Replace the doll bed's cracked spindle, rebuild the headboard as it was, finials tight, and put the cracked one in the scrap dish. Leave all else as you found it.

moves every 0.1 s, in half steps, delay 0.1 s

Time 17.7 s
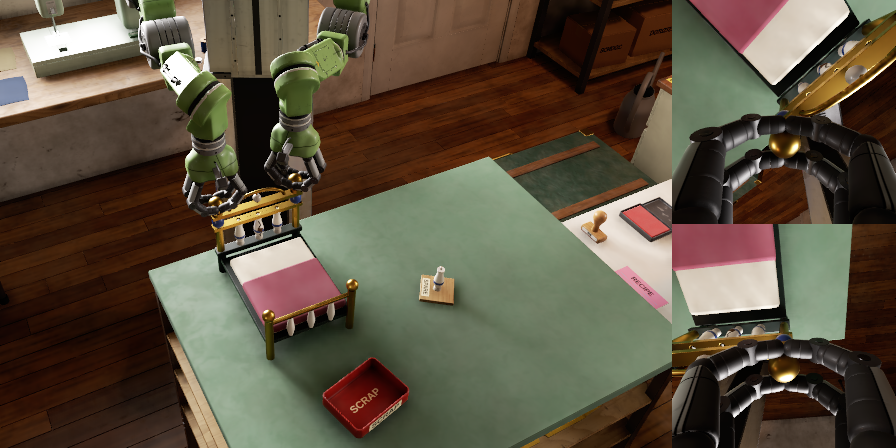C543 R450732510500600500408500460000t519493629i518507630m482506630r482494630e420682580 L488732530500600500404500528000t519507629i518494630m482494630r482506630e510685602

Lt500492495r500486491
Rt500503498i500492495m500492495r500508495 Lt500496497i500508494m500508494r500491494
Rt500495500i500502499m500503499r500497499 L498496503t500504500i500497499m500497499r500502499
Rt500489502i500509500m500511500r500489500 Lt500510501i500489500m500489500r500510500
R499496502500508500500t500489502i500510500m500512500r500488500 L498496503500510500500t500511502i500488501m500488501r500512501
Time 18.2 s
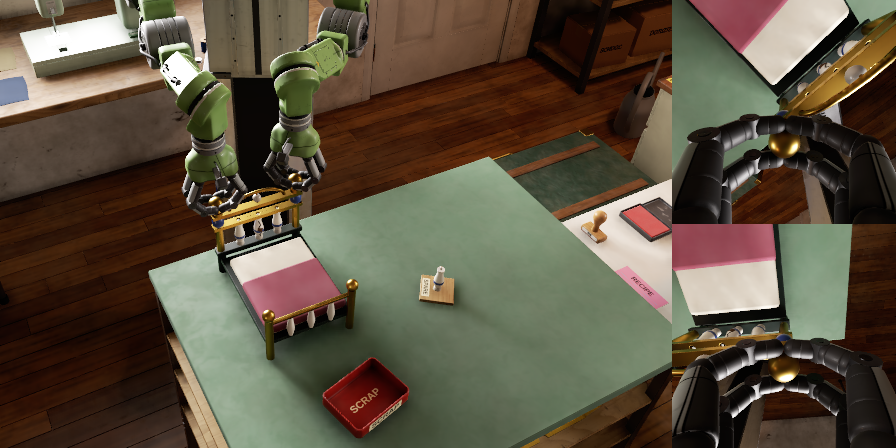C543 R450732510500600500408500460006t519489630i518510630m482509630r482490630e420682580 L488732530500600500404500528004t519511629i518491630m482491629r482509629e510685602

R499496502500550500500t499492501i500510501m500511501r500489501e501496498 L500494503500550500500t500508501i500489500m500489501r500512501
R499498502500596500500t499498499i500505500m500505500r500496500 L500498503500596500500t500503500i500494500r500506500
R500498503502622501500i500501500m500501500 L502498501500620500500t499500500i500499500m500499500r500501500
R500498503500626500500t500501500m500499500r500501500 L499498502501626498500t500499500i500501500m500501500
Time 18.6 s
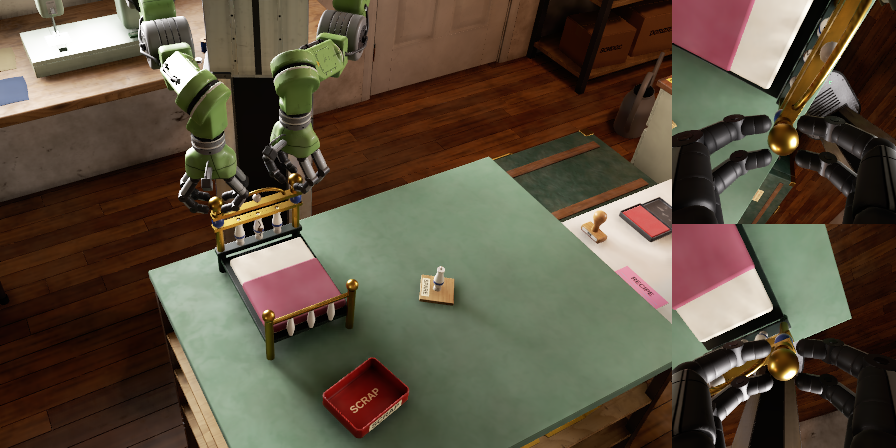C543 R450731510500600500400500503021t518482631i518519631m482519631r482481630e420682580 L488731530500600500426500567022t519519630i518481630m482481631r482519630e510687602

R499500502500626500500i500499500 L499500502500626497500t500499500m500502500
R499500502500628500500 L499500502500628500500i500501500r500499500e498504499
R498498503500628500500 L500500503500628500500
R499498504500626500500 L500498503500628500500e500494500
